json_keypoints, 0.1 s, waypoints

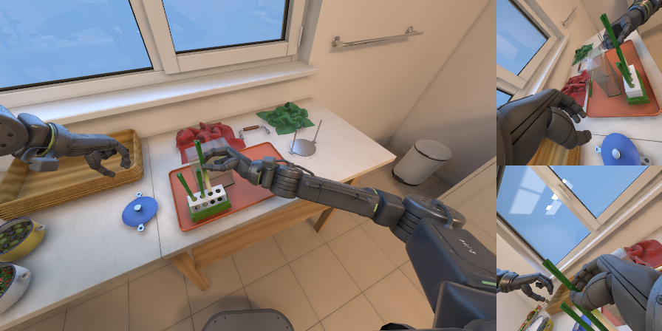R 448 89 207, -24 97 -2, 97 24 6, 7, tips 14 31 103, 20 51 105, 6 49 105, -8 36 47, -18 35 43. L 442 300 206, 0 0 -100, -85 52 0, 20, tips 13 -23 104, 20 -56 106, 5 -56 105, -8 -34 55, -18 -33 50. Base. Head -3 47. Camera 133 -2 533, 68 -3 -73, -5 -100 0
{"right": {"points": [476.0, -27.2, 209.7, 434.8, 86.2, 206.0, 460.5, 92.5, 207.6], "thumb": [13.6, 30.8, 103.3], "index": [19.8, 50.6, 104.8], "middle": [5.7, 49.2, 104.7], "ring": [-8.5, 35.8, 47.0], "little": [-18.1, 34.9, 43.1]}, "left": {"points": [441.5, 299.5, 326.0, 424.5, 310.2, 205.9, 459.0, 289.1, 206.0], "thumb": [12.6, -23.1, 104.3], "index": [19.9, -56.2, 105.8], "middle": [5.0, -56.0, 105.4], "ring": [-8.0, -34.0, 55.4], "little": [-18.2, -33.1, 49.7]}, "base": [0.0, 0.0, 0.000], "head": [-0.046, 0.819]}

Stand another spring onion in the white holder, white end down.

{"right": {"points": [476.1, -26.4, 174.4, 438.1, 87.8, 170.9, 457.5, 92.5, 172.1], "thumb": [13.7, 37.0, 101.3], "index": [19.5, 48.9, 103.7], "middle": [5.2, 46.0, 103.7], "ring": [-8.0, 34.5, 48.1], "little": [-17.8, 35.0, 43.2]}, "left": {"points": [441.5, 299.2, 326.0, 424.4, 310.0, 206.0, 459.1, 288.8, 206.1], "thumb": [12.6, -23.4, 104.3], "index": [19.9, -56.6, 105.8], "ring": [-8.0, -34.0, 55.5], "little": [-18.1, -33.1, 49.8]}, "base": [0.1, 0.8, 0.000], "head": [-0.034, 0.818]}
